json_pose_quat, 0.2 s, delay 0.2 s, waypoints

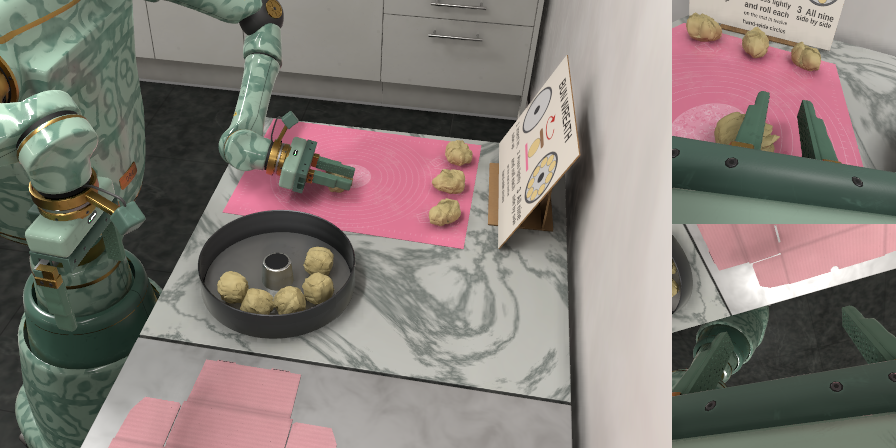R 342 -419 308, 0 0 -100, 0 -100 0, 110. L 495 202 46, 97 9 -22, 9 -100 0, 30. Base. Camera 794 -999 964, -20 74 -64, 97 26 0
{"right": {"position": [0.342, -0.419, 0.308], "rotation": [0.002, -1.000, 0.000, -0.001], "gripper": 0.110}, "left": {"position": [0.495, 0.202, 0.046], "rotation": [0.030, -0.779, -0.036, -0.625], "gripper": 0.030}, "base": [0.000, 0.000, 0.000]}

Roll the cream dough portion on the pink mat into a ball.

{"right": {"position": [0.342, -0.417, 0.308], "rotation": [-0.003, -1.000, 0.002, 0.001]}, "left": {"position": [0.461, 0.268, 0.046], "rotation": [0.029, -0.783, -0.038, -0.621]}, "base": [0.000, 0.000, -0.001]}
